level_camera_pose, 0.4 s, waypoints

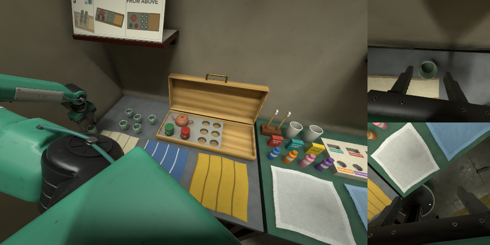R 534 324 52, 0 100 0, 73 0 -68, 110. L -513 549 521, -22 97 8, 39 1 92, 61. Base. Head 43 46. Camera 629, 0 72 70, 100 0 0
R634581263500600500573500432110 L372637380478597508539501592061 B500500500 E500500

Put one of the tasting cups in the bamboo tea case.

L372647380478597509539501592055
